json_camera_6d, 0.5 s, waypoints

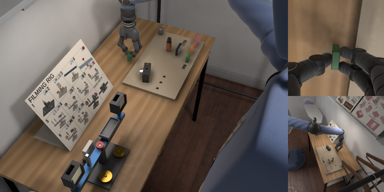R -77 -236 1707, 0 68 73, 92 29 -27, 8, tips 0 -17 176, 15 14 178, -15 14 178. Base. Camera 1156, 0 -68 -73
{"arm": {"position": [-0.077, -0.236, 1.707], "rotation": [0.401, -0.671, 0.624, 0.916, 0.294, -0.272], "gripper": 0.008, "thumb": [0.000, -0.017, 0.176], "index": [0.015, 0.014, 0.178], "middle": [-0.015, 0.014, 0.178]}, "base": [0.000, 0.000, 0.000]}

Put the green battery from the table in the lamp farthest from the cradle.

{"arm": {"position": [-0.110, -0.159, 1.546], "rotation": [0.401, -0.670, 0.625, 0.916, 0.293, -0.273], "gripper": 0.000, "thumb": [0.000, 0.001, 0.168], "index": [0.015, 0.000, 0.172], "middle": [-0.015, 0.000, 0.172]}, "base": [0.000, 0.000, 0.000]}
